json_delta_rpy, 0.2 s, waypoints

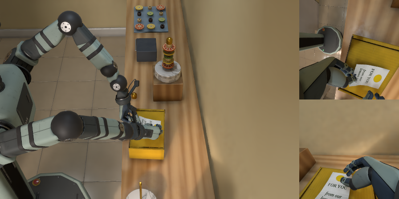R 614 11 118, 14 75 -65, 94 -30 -15, 12, tips 13 27 104, 20 52 105, 5 51 105, -8 34 56. L 549 45 104, 68 -51 -52, 56 -10 82, 0, tips 13 -33 104, 21 -42 105, 5 -43 104, -8 -36 48. Base. Camera 542 -844 1219, 4 68 -74, 100 -6 0

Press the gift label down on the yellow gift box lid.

{"right": {"position": {"x": 7.8, "y": 15.1, "z": -12.8}, "rotation": {"roll": 0.2, "pitch": -0.4, "yaw": 0.1}, "thumb": {"thumb_x": 0.1, "thumb_y": -0.2, "thumb_z": 0.0}, "index": {"index_x": 0.0, "index_y": 0.1, "index_z": 0.0}, "middle": {"middle_x": 0.0, "middle_y": 0.1, "middle_z": 0.5}, "ring": {"ring_x": 0.0, "ring_y": -0.8, "ring_z": -0.2}}, "left": {"position": {"x": 0.1, "y": 0.7, "z": 0.0}, "thumb": {"thumb_x": 1.2, "thumb_y": -6.1, "thumb_z": -2.4}, "index": {"index_x": -1.3, "index_y": 3.8, "index_z": -1.5}, "middle": {"middle_x": -0.3, "middle_y": 2.9, "middle_z": -1.3}, "ring": {"ring_x": 0.0, "ring_y": 0.0, "ring_z": -0.1}}, "base": {"forward": 0.1, "left": 0.0, "turn_left": 0.0}}
